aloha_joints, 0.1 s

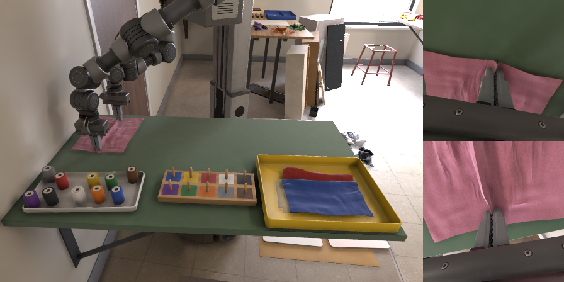R joints 10 -8 -24 79 13 -87 -43, 454 -64 14, 5 7 -100, 82 -57 0, 2. L joints 63 -9 -134 17 -48 26 11, 593 132 14, -2 -3 -100, 82 -57 0, 2. Torso joints 944. Base. Camera 683 1149 664, -43 -71 -55, -86 51 1
[1.091, -0.153, -2.336, 0.301, -0.841, 0.449, 0.198, 0.02, 0.166, -0.139, -0.422, 1.384, 0.224, -1.516, -0.747, 0.02, 0.944, 0.000, 0.000, 0.000]

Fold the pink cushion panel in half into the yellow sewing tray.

[1.083, -0.162, -2.381, 0.284, -0.817, 0.488, 0.225, 0.00, 0.167, -0.142, -0.416, 1.371, 0.222, -1.506, -0.750, 0.01, 0.944, 0.000, 0.000, 0.000]
